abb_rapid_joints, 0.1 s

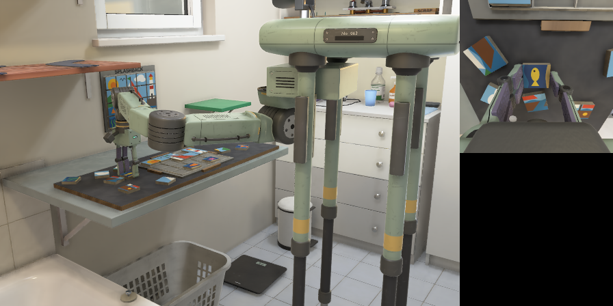R joints -65 93 83 102 -95 -96 62, 715 119 38, 0 0 -100, -99 16 0, 47. Torso joints 617. Base. Camera -276 1239 490, 46 -85 -26, -88 -47 -2
MoveAbsJ [-64.7,93.4,82.8,101.9,-94.9,-96.5,61.7], vmax, fine, tool0;
g_MoveTo 46.6;
Set_torso [616.9];
Set_base [0.0,0.0,0.0];

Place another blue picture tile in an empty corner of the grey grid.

MoveAbsJ [-64.7,93.4,82.7,101.8,-94.9,-96.5,61.7], vmax, fine, tool0;
g_MoveTo 38.8;
Set_base [-0.2,0.1,0.0];
